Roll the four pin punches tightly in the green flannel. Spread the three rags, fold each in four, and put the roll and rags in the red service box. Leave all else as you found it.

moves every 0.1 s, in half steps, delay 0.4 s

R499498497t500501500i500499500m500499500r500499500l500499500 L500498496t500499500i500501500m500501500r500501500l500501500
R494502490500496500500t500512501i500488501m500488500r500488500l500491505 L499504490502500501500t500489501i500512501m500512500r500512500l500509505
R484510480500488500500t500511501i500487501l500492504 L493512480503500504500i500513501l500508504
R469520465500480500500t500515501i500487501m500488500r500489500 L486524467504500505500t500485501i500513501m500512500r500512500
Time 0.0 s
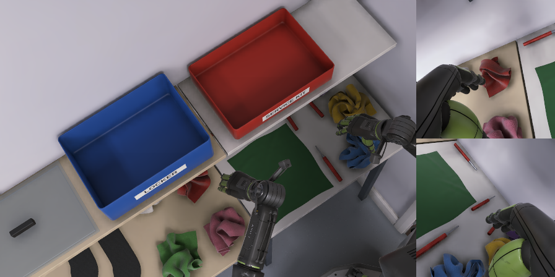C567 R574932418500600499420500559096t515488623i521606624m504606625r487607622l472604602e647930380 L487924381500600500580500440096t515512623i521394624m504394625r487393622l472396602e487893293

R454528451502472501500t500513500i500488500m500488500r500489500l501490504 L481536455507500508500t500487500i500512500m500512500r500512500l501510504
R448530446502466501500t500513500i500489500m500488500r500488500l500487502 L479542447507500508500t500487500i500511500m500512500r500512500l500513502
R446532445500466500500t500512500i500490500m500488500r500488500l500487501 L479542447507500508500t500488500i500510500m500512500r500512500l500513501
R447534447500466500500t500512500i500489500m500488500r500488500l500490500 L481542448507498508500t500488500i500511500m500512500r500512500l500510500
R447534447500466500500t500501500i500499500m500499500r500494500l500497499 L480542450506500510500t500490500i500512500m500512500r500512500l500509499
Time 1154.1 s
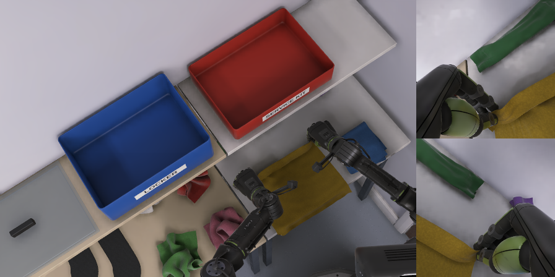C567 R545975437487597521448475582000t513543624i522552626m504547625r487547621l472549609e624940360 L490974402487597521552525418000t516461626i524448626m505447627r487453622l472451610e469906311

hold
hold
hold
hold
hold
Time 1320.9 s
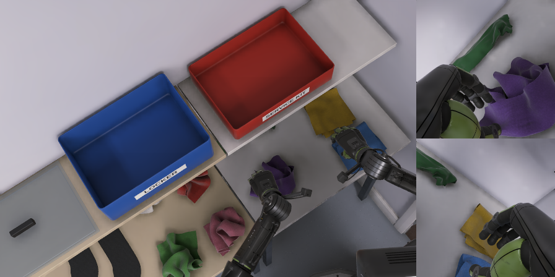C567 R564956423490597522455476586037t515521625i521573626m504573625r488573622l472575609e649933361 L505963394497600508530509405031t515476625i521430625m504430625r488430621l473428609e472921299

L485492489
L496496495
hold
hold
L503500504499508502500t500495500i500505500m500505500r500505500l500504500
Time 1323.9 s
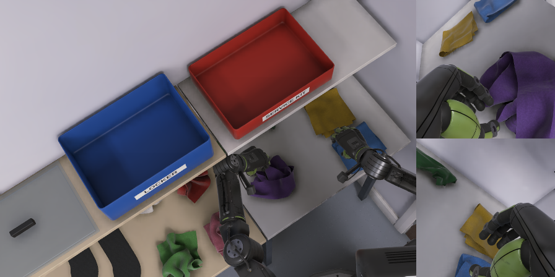C567 R564956423490597522455476586037t515521625i521573626m504573625r488573622l472575609e649933361 L498968411500600500418501443021t515471624i521435625m504435625r488435621l473432609e486901327

hold
hold
hold
hold
L499498493
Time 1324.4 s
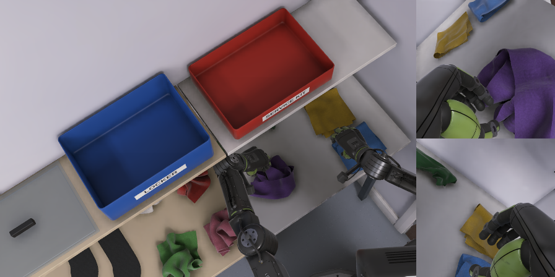C567 R564956423490597522455476586037t515521625i521573626m504573625r488573622l472575609e649933361 L498971411500600500415500447021t515471624i521435625m504435625r488435621l473432609e496898334

L498498492
L496496491
L498496492
hold
hold
L500496496
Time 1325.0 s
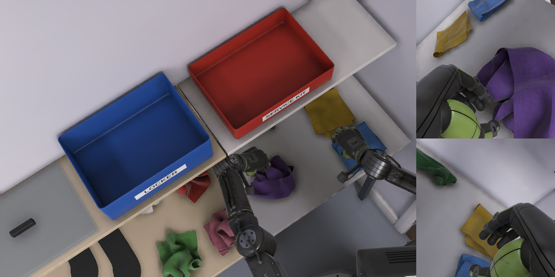C567 R564956423490597522455476586037t515521625i521573626m504573625r488573622l472575609e649933361 L497971411500600500416500446021t515471624i521435625m504435625r488435621l473432609e495899333

hold
hold
hold
hold
L501496494
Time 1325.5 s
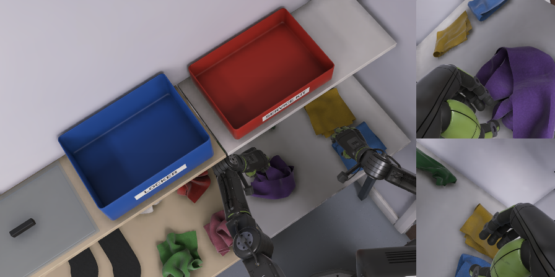C567 R564956423490597522455476586037t515521625i521573626m504573625r488573622l472575609e649933361 L497971411500600500416500446021t515471624i521435625m504435625r488435621l473432609e492900332

hold
L499496493
hold
hold
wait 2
L500498496
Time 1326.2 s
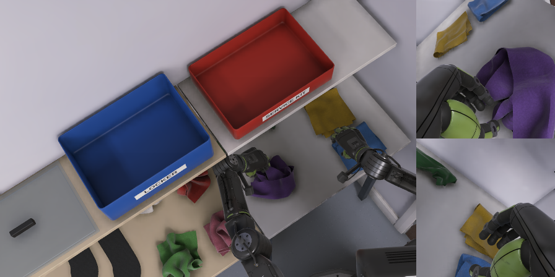C567 R564956423490597522455476586037t515521625i521573626m504573625r488573622l472575609e649933361 L497971410500600500415500447021t515471624i521435625m504435625r488435621l473432609e491900331

R499500497 L500500496
R499502497 L500502496e501504498
R499504497 L500502496e497508496
R499504497 L498504495e500508500
R499504497 L500504496e504506500
R501506498 L500506496e504506500
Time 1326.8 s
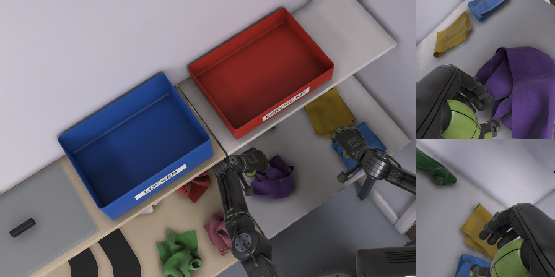C567 R564956423490597522455476586037t515521625i521573626m504573625r488573622l472575609e649933361 L497971410500600500415500447021t515471624i521435625m504435625r488435621l473432609e492900331

R501506498 L503506495e502508501
R499506497 L500504496e502510501
R499506497 L500506496e503510502
R499506497 L500506496e503508502
R499506497 L500504496e503506502
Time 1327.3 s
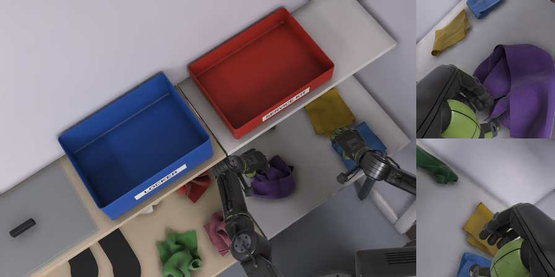C567 R564958423490597522455476586037t515521625i521573626m504573625r488573622l472575609e649935361 L497973410500600500416500446021t515471624i521435625m504435625r488435621l473432609e491902331

R499504497 L500504496e503506502
R499504497 L500504496e504504500
R499502497 L500502496e502504501
R499500497 Le502502501
L500498496
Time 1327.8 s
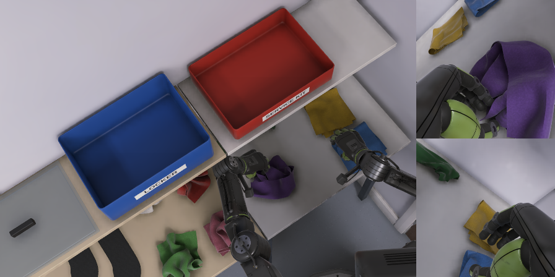C567 R564961423490597522455476586037t515521625i521573626m504573625r488573622l472575609e649937361 L497975410500600500416500446021t515471624i521435625m504435625r488435621l473432609e491905331

R499498497
hold
hold
Lt500495500i500505500m500505500r500505500l500505500
hold
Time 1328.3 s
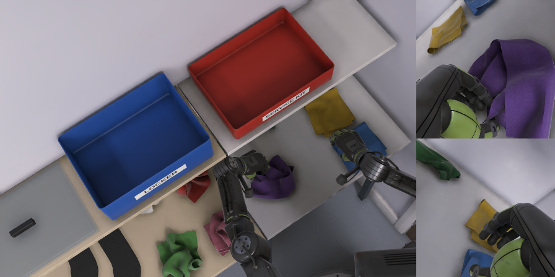C567 R564962423490597522455476586037t515521625i521573626m504573625r488573622l472575609e649939361 L497976410500600500416500446021t515471624i521435625m504435625r488435621l473432609e491906331

Lt500495500i500505500m500505500r500505500l500506500
Lt500495500i500506500m500505500r500505500l500506500
Lt500496500i500505500m500505500r500505500l500506500
Lt500496500i500506500m500505500r500505500l500506500
Lt500495500i500506500m500505500r500505500l500506500
Li500506499m500505500r500505500l500506500
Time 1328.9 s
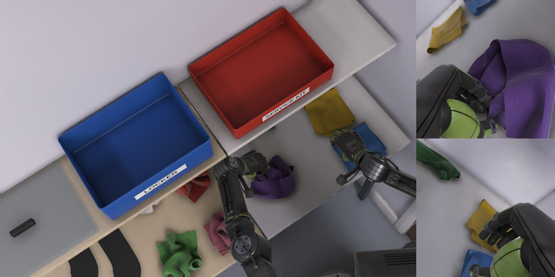C567 R564962423490597522455476586037t515521625i521573626m504573625r488573622l472575609e649939361 L497976410500600500416500446012t515467624i521440626m504440625r488439621l473437610e491906331

Lt500495500i500507498m500505500r500505500l500506500
Lt500494500m500505500r500505500
Lt500493500m500505500r500505500
Lt500495498i499502499m500501499
Lt502481492i498510496m501505497
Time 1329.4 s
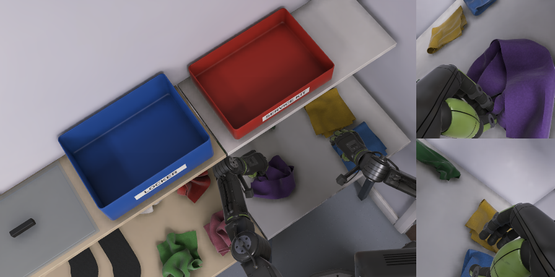C567 R564962423490597522455476586037t515521625i521573626m504573625r488573622l472575609e649939361 L497976410500600500416500446000t515461625i521447626m504447625r488447622l472447610e491906331

Lt504465484i497520491m501511494
Lt506456477i497525488m502514493
hold
Lm503509495
hold
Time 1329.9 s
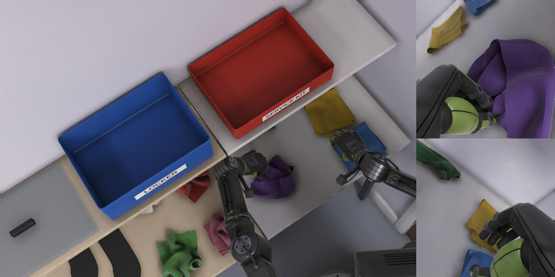C567 R564962423490597522455476586037t515521625i521573626m504573625r488573622l472575609e649939361 L497976410500600500416500446000t514460625i521449626m504450626r488453622l472451610e491906331

hold
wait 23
L501492494500498500500
L502484492501496498500
L501474489502496497500
L503468486505494496500
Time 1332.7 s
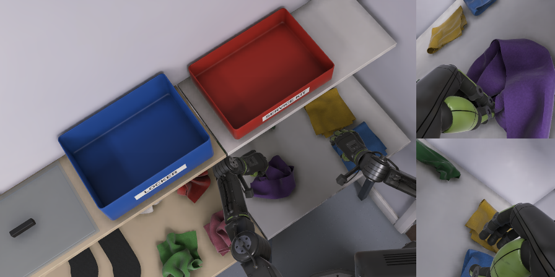C567 R564962423490597522455476586037t515521625i521573626m504573625r488573622l472575609e649939361 L497976410500600500416500446000t515452624i523447627m503455624r488454622l472451610e491906331

L507464483505490496500
L509462480506486494500
L512460479507482492500
L514458476508480491500
L516456472508478491500
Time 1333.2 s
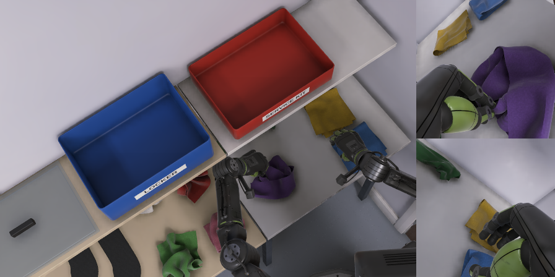C567 R564962423490597522455476586037t515521625i521573626m504573625r488573622l472575609e649939361 L498973409501600501417502444000t515452624i523447627m503455624r488454622l472451610e481908324

L516456472508476491500
L514464478507480492500
L512474484506486494500e479492477
L506488490
L502494497
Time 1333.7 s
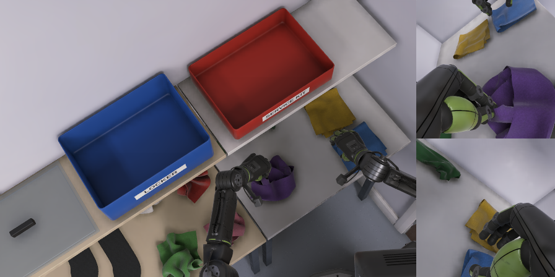C567 R564962423490597522455476586037t515521625i521573626m504573625r488573622l472575609e649939361 L501961403508599509429511431000t515452624i523446627m503456624r488454622l472451610e467909310

L501498498
Lt505467480
hold
hold
hold
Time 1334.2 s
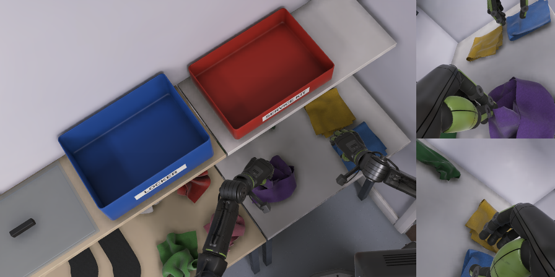C567 R564962423490597522455476586037t515521625i521573626m504573625r488573622l472575609e649939361 L504956400511599514437517424000t515450623i523446627m503455624r488454622l472451610e462908304

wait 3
L503490495504494497500
L506482490506486497500
L511472485512480495500
L512464482516476493500m502508495
L516460479517474491500
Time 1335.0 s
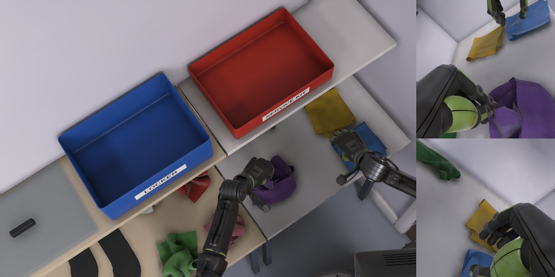C567 R564962423490597522455476586037t515521625i521573626m504573625r488573622l472575609e649939361 L504956400511599513437517424000t516449623i523446627m503455624r488453622l472451610e462908304

L516460479517474491500
L515460481516474493500
L515460481516474493500m501510494
L514460483518474492500
L513458485519474495500
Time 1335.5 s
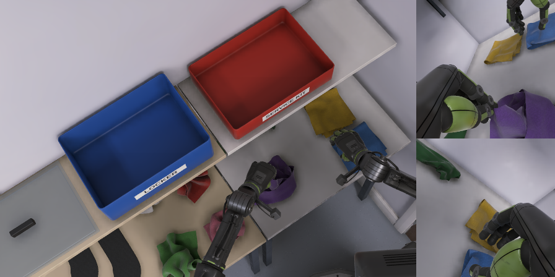C567 R564962423490597522455476586037t515521625i521573626m504573625r488573622l472575609e649939361 L507950397512596525451527417000t516449623i524445627m504455624r488453622l472451610e457908296

L514456487520474497500t504467480i494529486
L514454487521474496500
L514454487523476497500t506471482
L513454489522476498500e532538500
L512454491521476500500e536536506
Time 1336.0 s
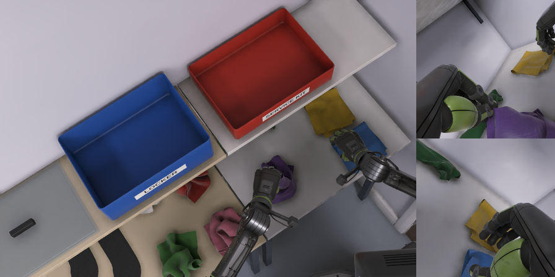C567 R564962423490597522455476586037t515521625i521573626m504573625r488573622l472575609e649939361 L511939393512590543475544414000t516448623i524445627m503454625r488453622l472451610e459918287

L512452491521478500500t501513503i499500500m501494501r500496500l500496500
L510450490521480500500
L509446491521480500500
L509442491520482502500t502501500i498507497m500499500
L508440493519484504500t501497498i498509497m499500500
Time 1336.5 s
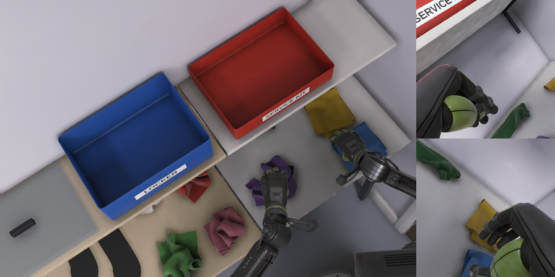C567 R564962423490597522455476586037t515521625i521573626m504573625r488573622l472575609e649939361 L515924391501578563498563422000t513444621i522450626m503455624r488453622l472451610e469930286

L507438495519484504500t500501499i499506498m500499501e527504534
L507440495517484503500t499507501i500502500m500497502e525500537
L505450496512488502500t499511502i500499500m500496502
L505466496510492503500t498509502i500499500
L502480497506496501500t498507501i501500500m499496502
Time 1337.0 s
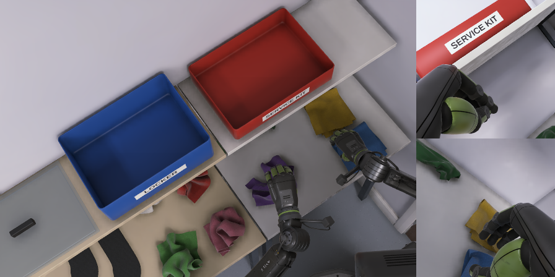C567 R564962423490597522455476586037t515521625i521573626m504573625r488573622l472575609e648939361 L517909390488565575510576436000t514446620i523449626m504453623r488450622l472447610e479937291

Li501500500
Lt497507501i501499500
hold
L499498497i501498501
R501488498e500488500 L499488497e500490500
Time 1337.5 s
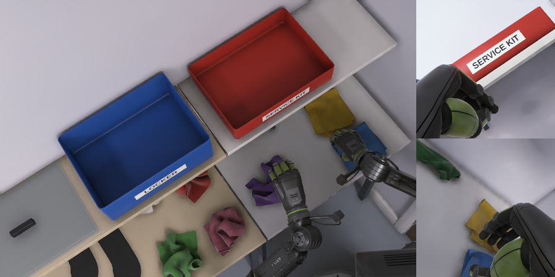C567 R564962423490597522455476586037t515521625i521573626m504573625r488573622l472575609e648939361 L518898390479556580514583446000t514448619i523449626m504454623r488450622l472447610e484937298

R501472498e500474500 L499474497t496507501i501498501e500474500
R499462497e500464500 L499464497e501466498
R499468497e500468500 L499468497e499468497
R499482497e500482500 L500482496e499482497
hold
hold
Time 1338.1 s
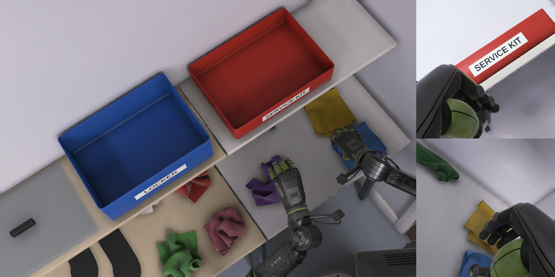C567 R564960423490597522455476586037t515521625i521573626m504573625r488573622l472575609e649936361 L518896390479556580514583446000t515450618i525449626m504454623r488450622l472447610e484934298

hold
L499496497
Li501500500m498496502
L491508495497500498500t496509503i500496501m499493503r500496500l500497500
L483524490492502498500t496520504i501488502m498484504r500491500l499491500
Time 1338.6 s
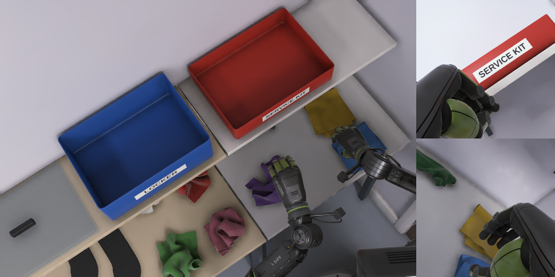C567 R564955423490597522455476586037t515521625i521573626m504573625r488573622l472575609e649932361 L518891390479556580514583446000t515451617i526448626m503454624r488450622l472447610e484930298

R499496497 L471544486486504497500t496528503i500479503m499478503r499479502l499485500
L461562483480506495500t499523502i500479503m500484501r499485500l500483500
L458570481477506496500t501513501i499486501m500489499r500492500e459492447
L458572481475506495500t502505501i499493498m502494498r501495499l501492499e458486449
L457572483476504494500i498498498e463484452
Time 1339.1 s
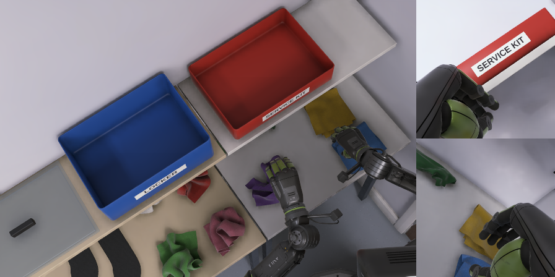C567 R564955423490597522455476586037t515521625i521573626m504573625r488573622l472575609e649932361 L516895389481560578514580442005t511463620i526443628m502444627r488444622l472441610e482930296

L457572483475504495500t502500501i498499498
L460572482473506494500i498500499
L461572483472504493500t501499502i498501499
L462574486471504495500t501499501
L464574487472504496500t501499501i499501499
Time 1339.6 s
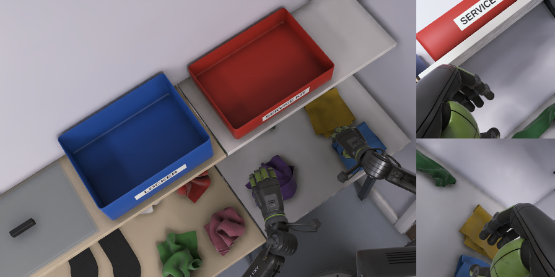C567 R564955423490597522455476586037t515521625i521573626m504573625r488573622l472575609e649932361 L505916384487576563515565425039t512481622i524426628m503428626r488428622l472425609e472928281

L462574486471504495500
L462574486471504495500t501499501
L467564489476502498500
L478546490483502497500e488486500
L488526493489502499500
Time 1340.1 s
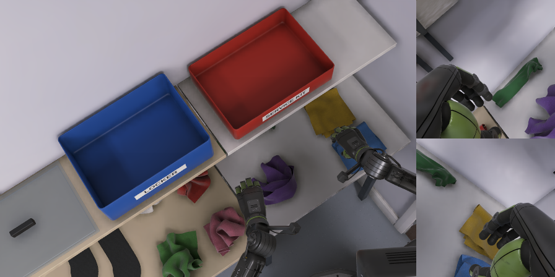C567 R564955423490597522455476586037t515521625i521573626m504573625r488573622l472575609e649932361 L494937379494591541514541410038t514480624i522427626m504427626r488427622l472425609e465924273

hold
hold
hold
hold
hold
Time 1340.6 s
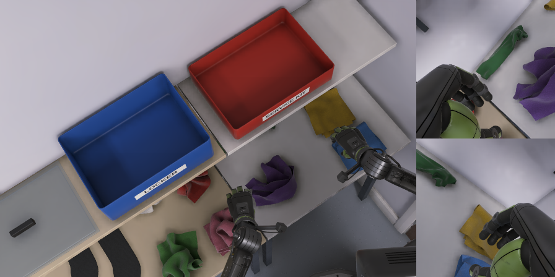C567 R564955423490597522455476586037t515521625i521573626m504573625r488573622l472575609e649932361 L488951377497597525513525404037t515479625i521427626m504427626r488427622l472425609e462920271

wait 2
L505502503497506501500t500501500i500499500m500499500r500498500l500498500
L510506506494514499500
L513512510491522500500
L516516512490528501500
L518518512490530501500
L518518512488532500500
L520518513488532500500
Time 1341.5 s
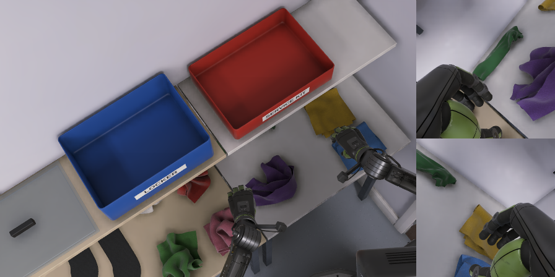C567 R564955422490597522455476586037t515521625i521573626m504573625r488573622l472575609e649932361 L489952378498597522508522403038t515480625i522427626m504427626r488426622l472424609e461919273

L522518514487530502500
L522522514487528502500
L522526514489526503500
L518528512492520502500
L516528509492514502500
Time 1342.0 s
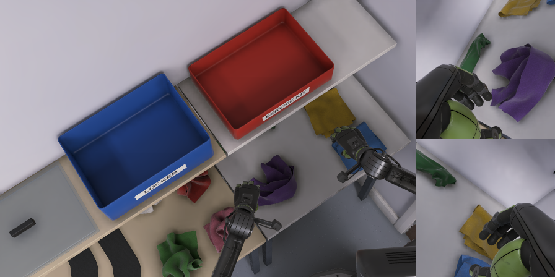C567 R564955423490597522455476586037t515521625i521573626m504573625r488573622l472575609e649932361 L494957381502599512480512403039t515480625i522426626m504426626r488426622l472423609e459914281

L510528506495508502500
L506528501497504501500
L503526499
L501522498
L501518498
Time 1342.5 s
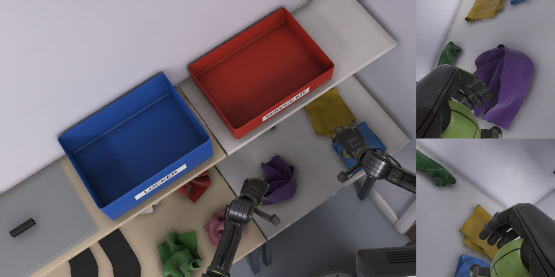C567 R564955423490597522455476586037t515521625i521573626m504573625r488573622l472575609e649932361 L499965385501600501459501409039t515480625i522426626m504426626r488426622l472423609e462913292

L501512498
L499506497
hold
hold
hold
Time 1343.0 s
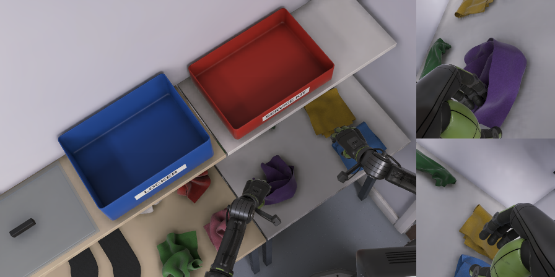C567 R564955423490597522455476586037t515521625i521573626m504573625r488573622l472575609e649932361 L500972386500600500457500410039t515480625i522426626m504426626r488426622l472423609e465916293

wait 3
L499498497
hold
hold
Lt500494500i499507500m500506500r500506500l500506500
hold
Lt500494500i500507500m500506500r500506500l500506500
Lt500495500i500507500m500506500r500506500l501506500
Lt500495500i500507500m500506500r500506500l500505500
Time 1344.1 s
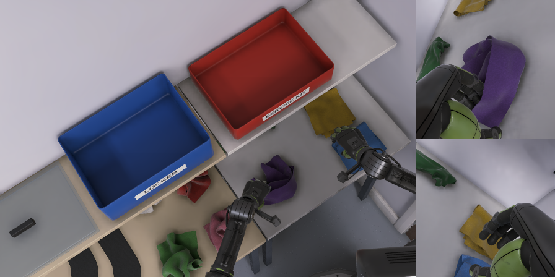C567 R564955423490597522455476586037t515521625i521573626m504573625r488573622l472575609e649932361 L500973386500600500458500409039t515480625i522426626m504426626r488426622l472423609e465916293

Lt500495500i500507500m500506500r500506500l500505500
Lt500495500i500507500m500506500r500506499l500505500
Lt500495500i500507500m500506500r500506499l500505500
Lt500495500i500508500m500506500r500506500l500505500
Lt500495500i500508499m500506500l500505500
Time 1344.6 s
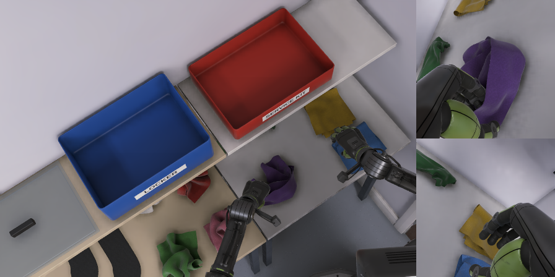C567 R564955423490597522455476586037t515521625i521573626m504573625r488573622l472575609e649932361 L500973385500600500458500409018t515471625i521438626m504437626r488436622l472433609e465916293

Lt500495499i500508498m500506499r500505500l500505500
Lt500495499m500506499r500505500l500505500
Lt500494500m500506500r500505500l500505500
Lm500505500r500505500l501505500
Lt500493500r500505500l501505500
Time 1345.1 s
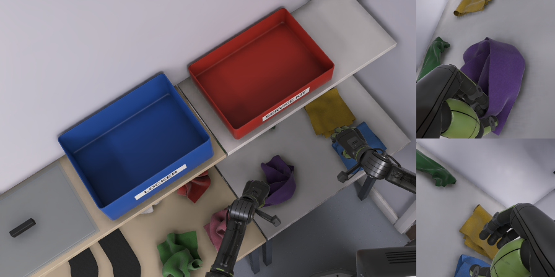C567 R564955423490597522455476586037t515521625i521573626m504573625r488573622l472575609e649932361 L500973386500600500458500409002t515464625i521449626m504446626r488444622l472441609e465916293

Lt501491497i499506498l501505500
Lt502479492i498512495m501506497
Lt504470486i498518492m502509495l500502500
Lt504467485i498518492m502510495
hold
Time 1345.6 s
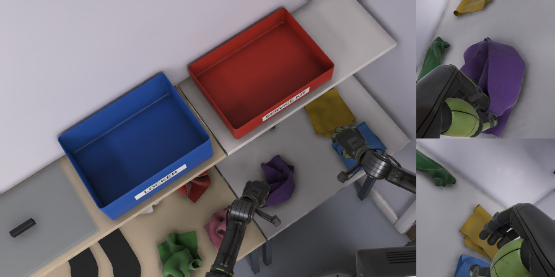C567 R564955423490597522455476586037t515521625i521573626m504573625r488573622l472575609e649932361 L500973386500600500458500409000t514462626i521449626m503451626r488451622l472448609e465916293

hold
hold
Lm497510494
hold
hold
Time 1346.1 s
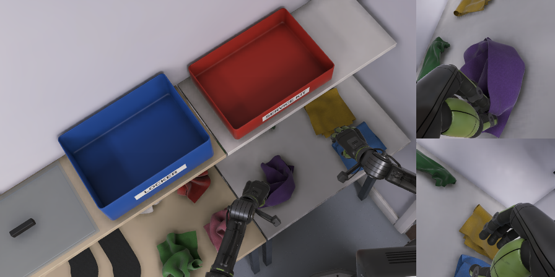C567 R564955423490597522455476586037t515521625i521573626m504573625r488573622l472575609e649932361 L500973386500600500458500409000t515462625i521451625m507451627r488453622l472451609e465916293

hold
hold
hold
hold
hold
hold
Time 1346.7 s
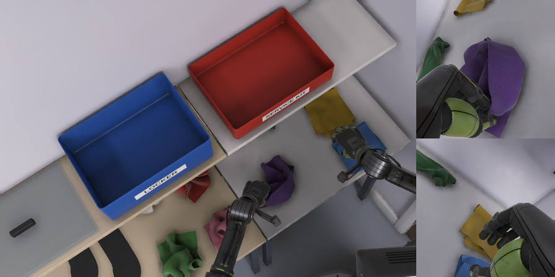C567 R564955423490597522455476586037t515521625i521573626m504573625r488573622l472575609e649932361 L500973386500600500458500409000t514461625i522451625m503452626r488453622l472451609e465916293

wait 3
L501490498503500499500
L502482497
L504474497505496498500
L504466500509494496500
L504462500511494497500
L506460501511494497500
L508458502512492495500
L511456501515490494500e493498484
L513454501517488494500
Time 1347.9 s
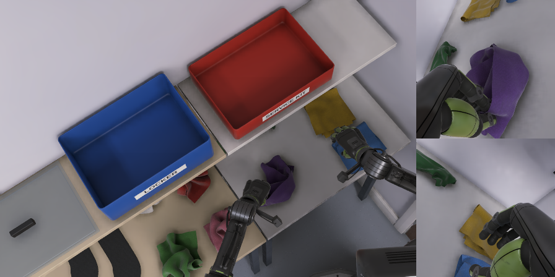C567 R564955423490597522455476586037t515521625i521573626m504573625r488573622l472575609e649932361 L501968386502600504460505409000t514461625i522451625m503452626r488453622l472451609e464916291

L512454502519488495500
L512454502519488495500
L512454502519488495500
L511464501515488494500
L509474500511492497500
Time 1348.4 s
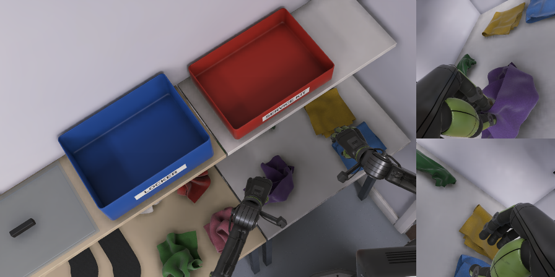C567 R564955423490597522455476586037t515521625i521573626m504573625r488573622l472575609e649931361 L503958387505599515467516407000t514461625i522451625m503452626r488453622l472451609e462915287

L504486500505496498500
hold
L501498498
hold
hold
